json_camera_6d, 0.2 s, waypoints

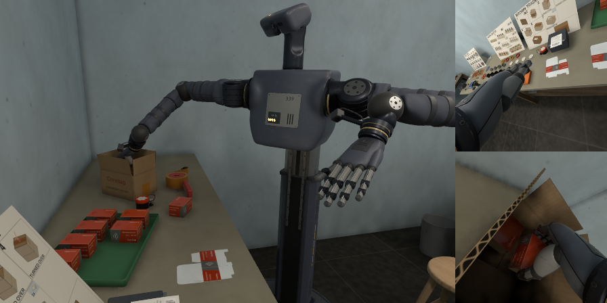R -452 96 1375, 7 91 40, -89 -12 44, 79, tips 15 1 125, 21 94 126, 4 95 125, -12 95 122, -28 94 107. L 258 102 657, -5 98 21, 72 -11 69, 29, tips 56 -104 74, 27 -144 97, 5 -153 102, -17 -145 97, -40 -124 84. Base. Camera 1320, 1 -97 -25
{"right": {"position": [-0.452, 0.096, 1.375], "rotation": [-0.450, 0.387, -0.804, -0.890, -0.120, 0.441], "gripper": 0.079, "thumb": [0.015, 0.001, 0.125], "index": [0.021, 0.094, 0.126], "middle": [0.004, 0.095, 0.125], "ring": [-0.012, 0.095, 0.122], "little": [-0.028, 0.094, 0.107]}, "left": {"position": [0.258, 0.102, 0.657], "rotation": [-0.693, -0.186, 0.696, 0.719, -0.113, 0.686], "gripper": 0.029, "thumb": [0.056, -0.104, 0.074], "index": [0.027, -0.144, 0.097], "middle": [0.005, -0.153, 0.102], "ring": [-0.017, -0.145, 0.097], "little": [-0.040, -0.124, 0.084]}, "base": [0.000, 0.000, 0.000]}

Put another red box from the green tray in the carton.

{"right": {"position": [-0.452, 0.112, 1.379], "rotation": [-0.459, 0.386, -0.801, -0.886, -0.123, 0.448], "gripper": 0.065, "thumb": [0.015, 0.018, 0.126], "index": [0.021, 0.084, 0.127], "middle": [0.004, 0.093, 0.125], "ring": [-0.013, 0.091, 0.122], "little": [-0.028, 0.094, 0.107]}, "left": {"position": [0.258, 0.102, 0.656], "rotation": [-0.693, -0.186, 0.696, 0.719, -0.114, 0.686], "gripper": 0.031, "thumb": [0.055, -0.104, 0.074], "index": [0.027, -0.144, 0.097], "middle": [0.005, -0.154, 0.101], "ring": [-0.017, -0.145, 0.097], "little": [-0.040, -0.124, 0.084]}, "base": [0.000, 0.000, 0.001]}
